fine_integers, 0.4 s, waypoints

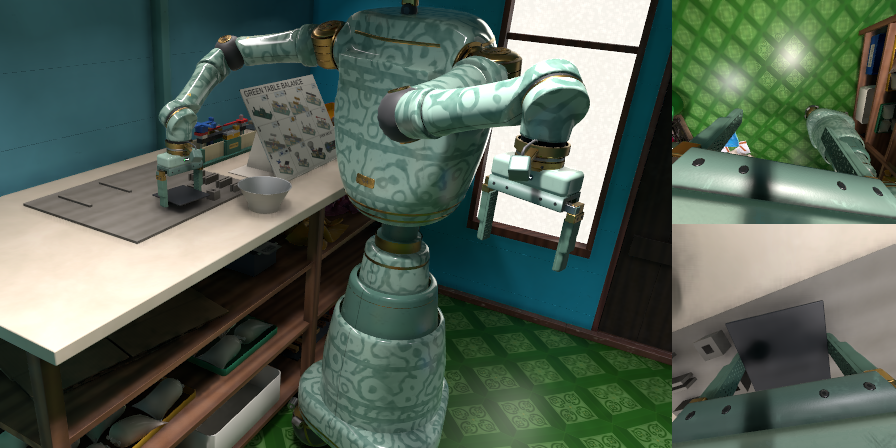R 415 -408 31, -1 0 -100, 97 23 0, 105. L 411 554 269, 0 0 -100, 0 -100 0, 110. Base. Camera 1126 918 603, -64 -66 -39, -74 67 7
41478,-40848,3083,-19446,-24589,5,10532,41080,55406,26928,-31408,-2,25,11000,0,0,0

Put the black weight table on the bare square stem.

40433,-42444,7055,-19448,-24593,16,9522,41047,55480,26960,-31413,-6,17,11000,16,2,2
